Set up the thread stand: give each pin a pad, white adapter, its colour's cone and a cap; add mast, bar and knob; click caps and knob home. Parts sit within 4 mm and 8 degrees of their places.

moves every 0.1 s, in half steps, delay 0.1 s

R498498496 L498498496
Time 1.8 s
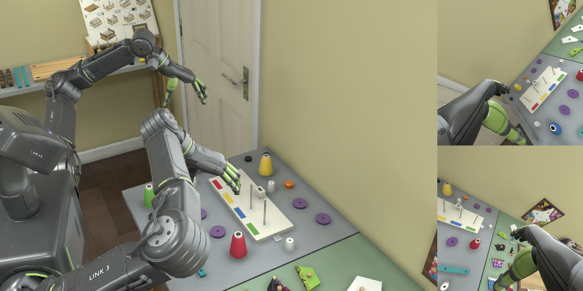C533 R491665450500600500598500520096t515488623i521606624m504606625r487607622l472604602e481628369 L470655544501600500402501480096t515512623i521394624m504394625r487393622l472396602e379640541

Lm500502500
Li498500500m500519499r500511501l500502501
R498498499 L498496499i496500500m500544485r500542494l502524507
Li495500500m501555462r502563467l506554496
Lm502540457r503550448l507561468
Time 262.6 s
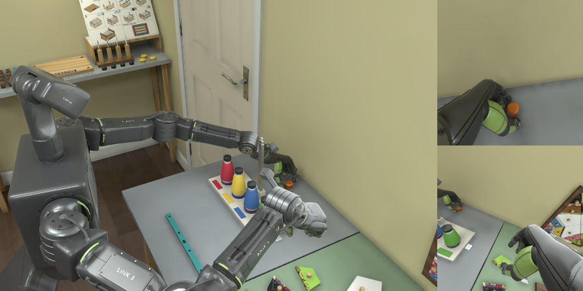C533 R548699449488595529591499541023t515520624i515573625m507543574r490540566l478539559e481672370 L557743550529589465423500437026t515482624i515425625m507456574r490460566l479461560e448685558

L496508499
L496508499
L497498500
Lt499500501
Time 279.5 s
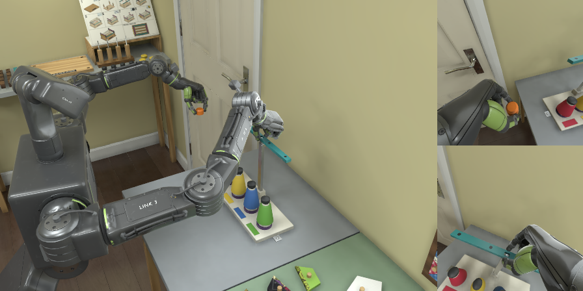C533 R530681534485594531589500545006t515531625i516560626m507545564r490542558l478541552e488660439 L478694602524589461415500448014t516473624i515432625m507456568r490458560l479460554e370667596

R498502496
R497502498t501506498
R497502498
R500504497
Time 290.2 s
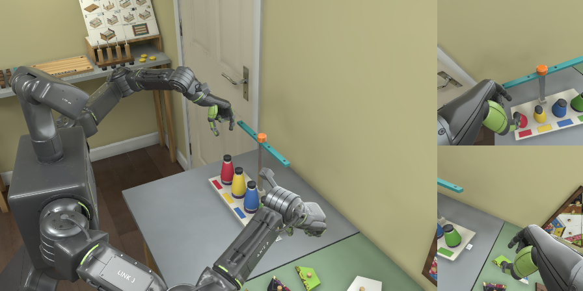C533 R547699449487595529591500542019t515523624i515570625m506544574r490540566l478539559e481676371 L500687550516596478418500442026t515481625i515425625m506456574r490460566l479461560e411658591

L488588504510498507500
L493572500508498506500
L496552499507498505500
L497536500
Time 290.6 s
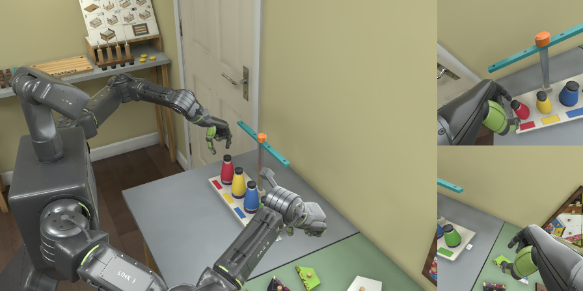C533 R547699449487595529591500542019t515523624i515570625m506544574r490540566l478539559e481676371 L497705551511598485419500441026t515481625i515425625m506456574r490460566l479461560e410664592

L497522500
hold
L498500499
hold
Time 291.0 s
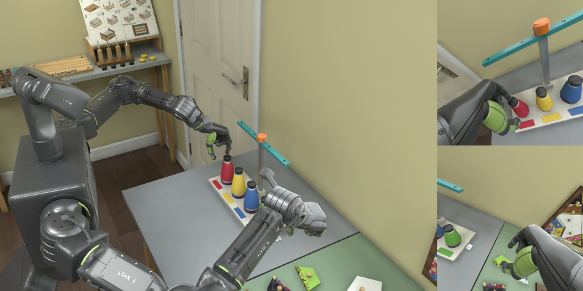C533 R547699449487595529591499542019t515523624i515570625m506544574r490540566l478539559e481676371 L497709551511598486420500441026t515481625i515425625m506456574r490460566l479461560e411667592

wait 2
L500506500
L500514500502500501500
L498520499
L497520500
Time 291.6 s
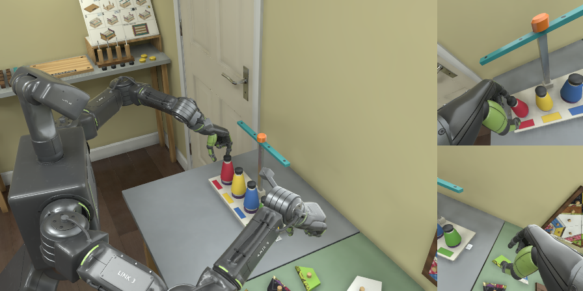C533 R547699449487595529591499542019t515523624i515570625m506544574r490540566l478539559e481676371 L498711551511598487420501441025t515481625i515426625m506456574r490460566l479461560e411667592

L496530499
L496538499
L496538499i500498501
Li500497502
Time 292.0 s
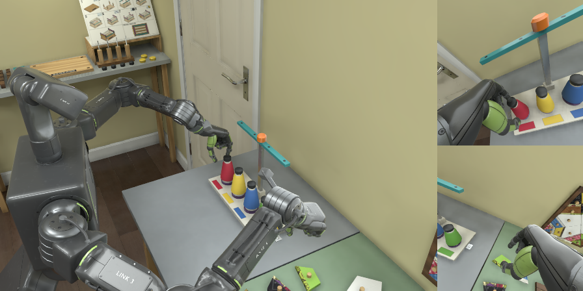C533 R547698449488595529591499542019t515523624i515570625m506544574r490540566l478539559e481676371 L498712552514598488420504440024t515481625i515427624m506456574r490460566l479461560e411668592

Li500496502
Li500495502
hold
Li500494502
Li500493502
hold
L494532498i500492502
L497518498
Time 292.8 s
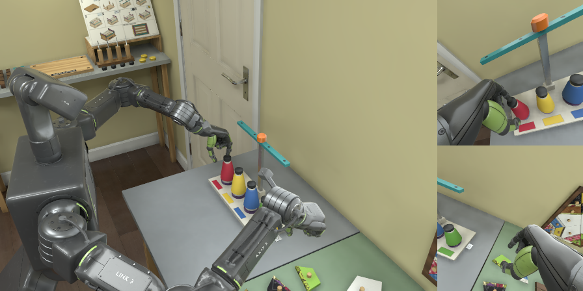C533 R547698449488595529591499542019t515523624i515570625m506544574r490540566l478539559e481676371 L498712551514598488420505440025t515481625i515427625m506456574r490460566l479461560e411668592

L498502499i499492502
L508494506495500507500
L517490514
L522496518i500501500
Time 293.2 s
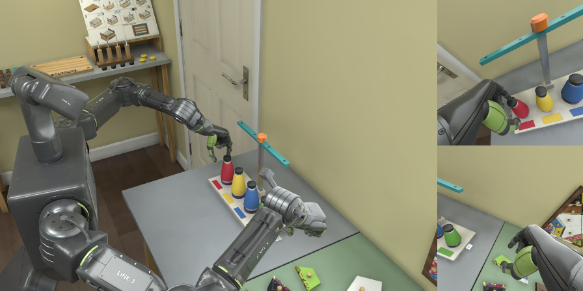C533 R547699449487595529591500542019t515523624i515570625m506544574r490540566l478539559e481676371 L499711552511599487420501440028t515481625i515420627m506456574r490460566l479461560e412668591

L522504518i501505499
L512518511e507504497
L504524505i500503499e503502500
L499516502
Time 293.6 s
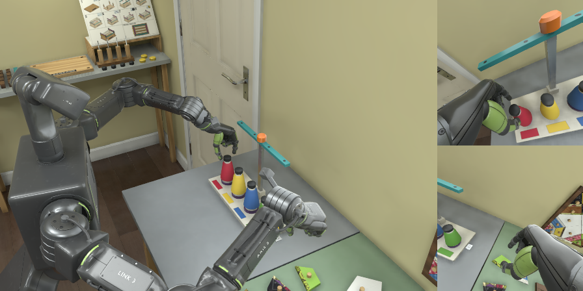C533 R547699449487595529591499542019t515523624i515570625m506544574r490540566l478539559e481676371 L503713555510599486420500440026t515481625i515423626m506456574r490460566l479461560e413668591

hold
L497498498
hold
L498498499
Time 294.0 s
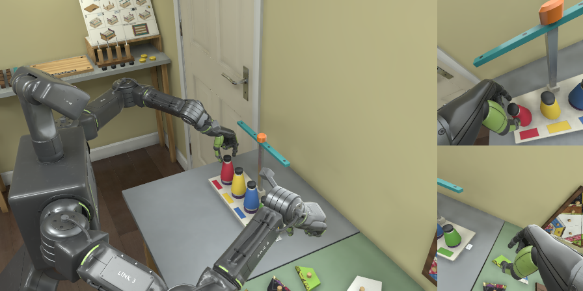C533 R547699449487595529591500542019t515523624i515570625m506544574r490540566l478539559e481676371 L503715555510599486420500440026t515481625i515424626m506456574r490460566l479461560e413668591

hold
L498500499t500488500i500513500
L498504499
L498504499t500488500i501513500
Lt500499499i500503499
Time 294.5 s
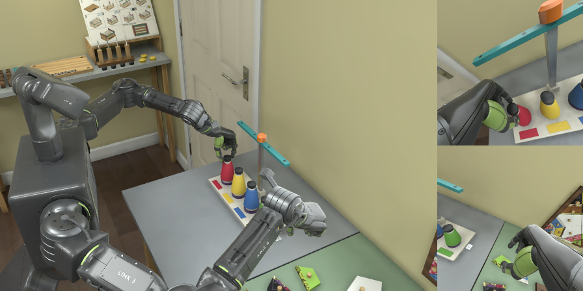C533 R547699449487595529591500542019t515523624i515570625m506544574r490540566l478539559e481676371 L503716555510598486420500440013t515473625i515434626m506456574r490460566l479461560e413669591

Lt500494498i501508498m500500499r500500499l500500499
Lt501489497i502513496m500500497r500500497l500500497
Lt501485496i502516495l501500497
L497496500m500500497r500500497
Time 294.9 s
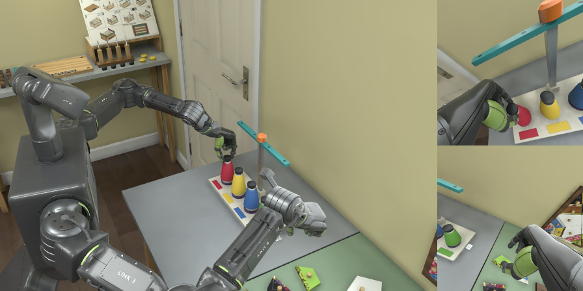C533 R547699449487595529591500542019t515523624i515570625m506544574r490540566l478539559e481676371 L503716555510598486420500440012t515473624i515435626m506456572r490460563l479461557e413669591

Lt501484496i502516495m500500497r500500497l501499497
Lm500500497
Lm500500497r500500497l500500498
Lm500500497r500499497l500500498
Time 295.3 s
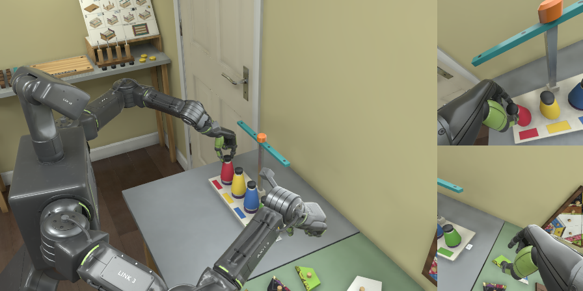C533 R547699449487595529591500542019t515523624i515570625m506544574r490540566l478539559e481676371 L503716555510599486420500440012t515473624i515435626m506456569r490460561l479460555e413669591

L497496500
Lt501485496m500500497r500499498l500499498
hold
Lm500500497r500499498
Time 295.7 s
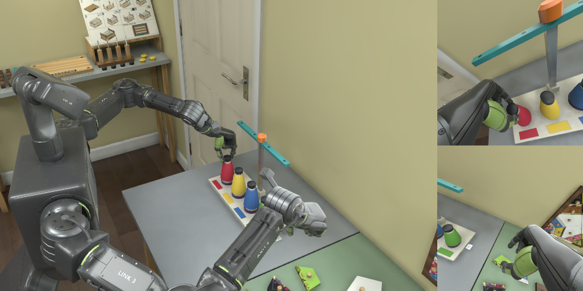C533 R547699449487595529591500542019t515523624i515570625m506544574r490540566l478539559e481676371 L503716555510599486420500440012t515473625i515435626m506456565r490459558l479460552e413669591

hold
Lt500492498i501508498m500499500r500499500
L497498500t499500500i500501500m500500501r500501501
L497490500t500502500i500498500
L497478500t500504500i500496500
L502468484t500510499i500490499m500500502r500500502l500501502
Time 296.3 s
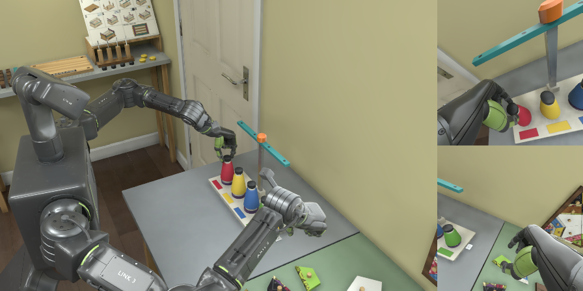C533 R547699449487595529591500542019t515523624i515570625m506544574r490540566l478539559e481676371 L503715555510599486420500440015t515474625i515433626m507456564r491459557l479459552e413669591

L507466456t500508500r500501504
L510476426t500504500i500495500m500501507l500501505
L513488409m500501507
L514500414m500500506r500500502l500500502e564496462
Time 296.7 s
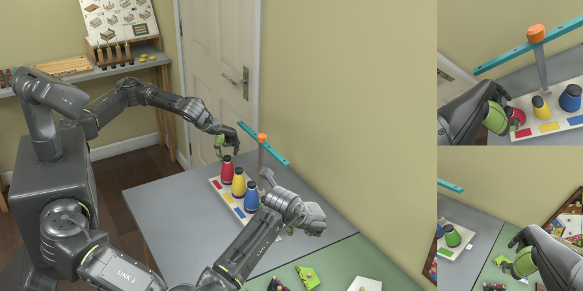C533 R547699449487595528591500542019t515523624i515570625m506544574r490540566l478539559e481676371 L505709547511598486420500440027t515483624i515424625m507456567r491460561l478460555e419667588

L509510435m500499504r500500502l500500502e546496469
L504518463
L499524487r500500502
L498526496r500500502l501500501
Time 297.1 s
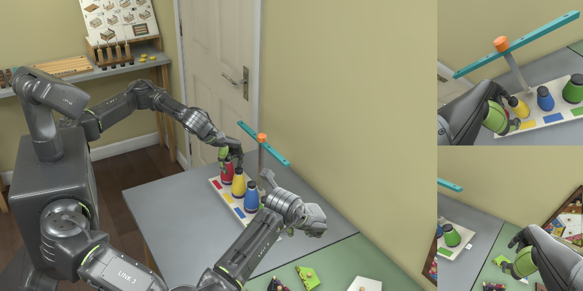C533 R547699449487595529591500542019t515523624i515570625m506544574r490540566l478539559e481676371 L507711532511598487420501440027t515482624i514424625m507456574r491460563l478461558e429667582

L496534499l501500501
L496538499r499500502
Li501501500l500500501
hold
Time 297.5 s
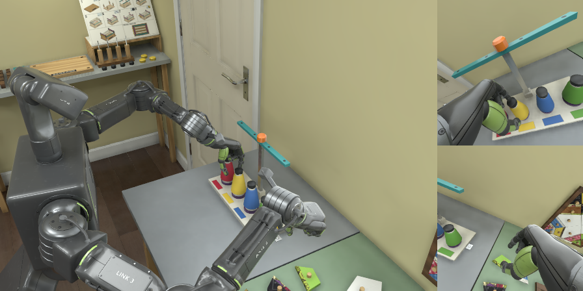C533 R547698449488595529591499542019t515523624i515570625m506544574r490540566l478539559e481676371 L508712532514598488420504440026t515482624i514425625m507456574r490460565l479461559e429667582

hold
Li501500502
hold
Li502500502
hold
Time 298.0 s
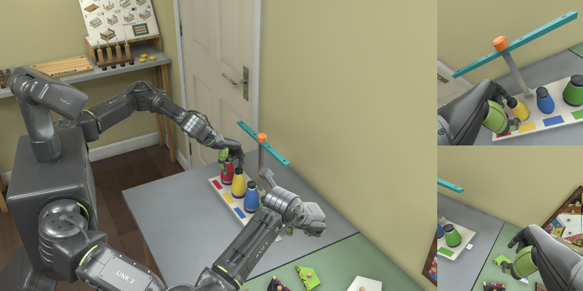C533 R547699449488595529591499542019t515523624i515570625m506544574r490540566l478539559e481676371 L508712532515598488420505440026t515482624i514425625m507456574r490460566l479461560e429667582

hold
L494542498
L495550497
L495550497i501499501
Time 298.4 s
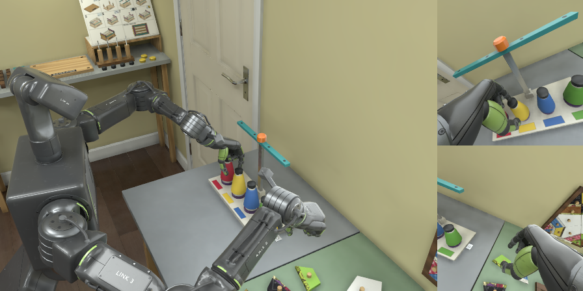C533 R547698449488595529591499542019t515523624i515570625m506544574r490540566l478539559e481676371 L508712533516598488420506440026t515482624i515426625m507456574r490460566l479461560e429668582

hold
hold
Li501498502
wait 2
L495524497
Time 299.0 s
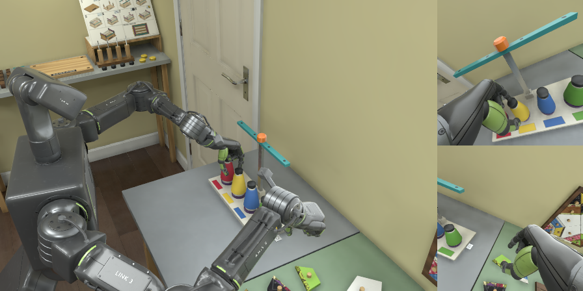C533 R547698449488595529591499542019t515523624i515570625m506544574r490540566l478539559e481676371 L508712533517598489421507440026t515482624i515426625m507456574r490460566l479461560e429668582

L497502498i501497502
L507492505i501499501
L515490513
L521494519i500500499
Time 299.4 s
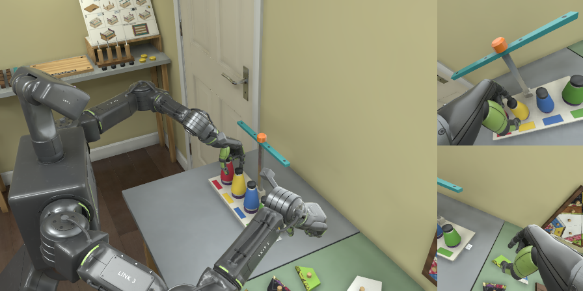C533 R548699449487595529591500542019t515523624i515570625m506544574r490540566l478539559e481676371 L510711533511599487420501440027t515482624i516423627m507456574r490460566l479461560e430667581

L521502519i499501499
L512518514i499501499
L504526505e503506500
L499518502
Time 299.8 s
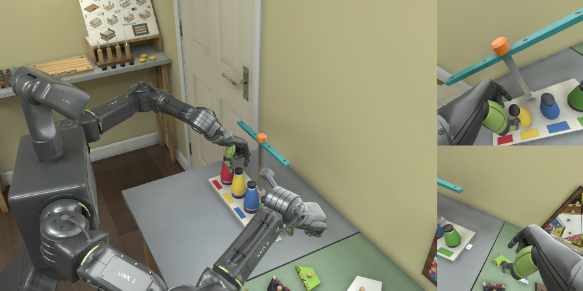C533 R547699449487595529591499542019t515523624i515570625m506544574r490540566l478539559e481676371 L513714536510598486420500441027t515482624i515424626m507456574r490460566l479461560e430668581

hold
hold
hold
L497502500t500494500i500507500
L499506502t500488500i500513500
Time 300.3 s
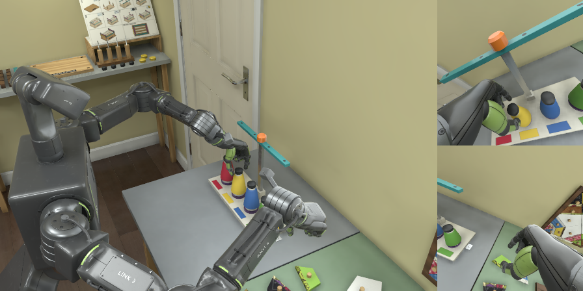C533 R547699449487595529591499542019t515523624i515570625m506544574r490540566l478539559e481676371 L513715536510598486420500440027t515482624i515424626m507456574r490460566l479461560e430668581

Lt500488500i500513500
Lt500490500i500507500
L497498500t500497499i500504499
Lt501492497i502509497m500500498r500499498l500500498
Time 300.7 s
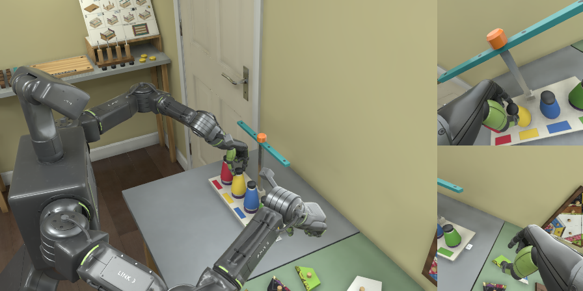C533 R547699449487595529591499542019t515523624i515570625m506544574r490540566l478539559e481676371 L513716536510598486420500440013t515474625i515434627m507456574r490460566l479461560e430669581

L499498502t501487496i502515495m500500497r500500497l501500497
L497494500t501486496i502515495m500500497
Lt501484496i502515495m500500497r500500497l501499497
Lm500500497r500500497
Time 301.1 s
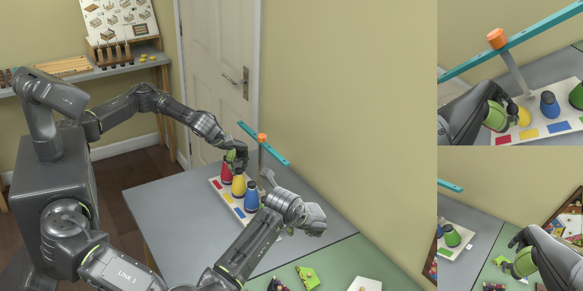C533 R548699449487595529591500542019t515523624i515570625m506544574r490540566l478539559e481676371 L513716536510598486420500440012t515473624i515436626m507456571r490460563l479460557e430669581

L497494500m500500497l500500498
Lt502485496m500500497r500500497l500500498
hold
Lm500500497r500499497l500499498
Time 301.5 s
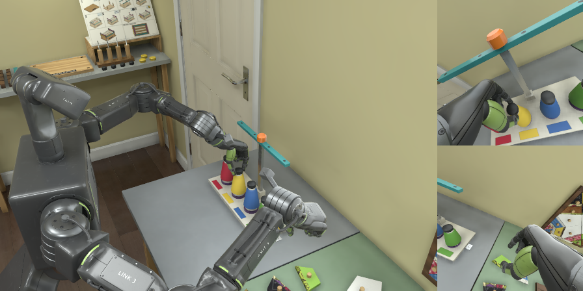C533 R547699449487595529591500542019t515523624i515570625m506544574r490540566l478539559e481676371 L513716536510598486420500440012t515473624i515436626m507456568r490460560l479460554e430669581

hold
Lm500500497r500499498l500499498
Lt501488497i502512497
Lt500496499i500504499m500500501r500500501l500500501
L497494500t500501500i500499500
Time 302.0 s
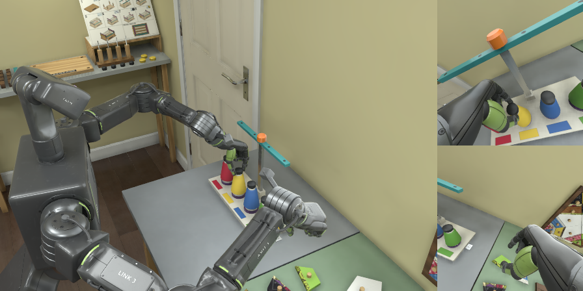C533 R547699449487595529591500542019t515523624i515570625m506544574r490540566l478539559e481676371 L513716536510598486420500440013t515474624i515435626m507456564r490459557l478459552e430669581

L497482500t500503500i500497500
L498470496t500505500i500496500
L502468472t500510500i500490500m500500502r500500502l500500502
L508472444t500506500i500492500m499499504r500501504
